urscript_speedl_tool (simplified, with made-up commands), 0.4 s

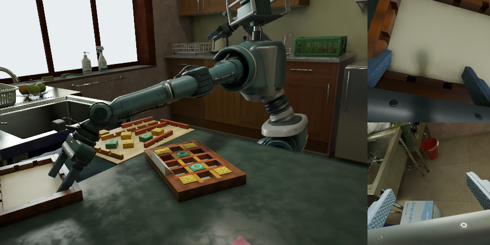R 169 41 1798, -81 51 30, 41 11 91, 110. L -346 359 681, -54 76 -36, -55 0 84, 109. Base. Camera 391, -1 30 95, 100 4 0

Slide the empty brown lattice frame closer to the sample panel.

right: speedl(in_tool([0.000, 0.000, 0.000, 0.00, 0.00, 0.00]), a=5)
right: rq_move(0)
left: speedl(in_tool([-0.041, -0.120, -0.036, -0.14, -0.07, 0.14]), a=5)
left: rq_move(0)
set_base([0.000, 0.000, 0.000])
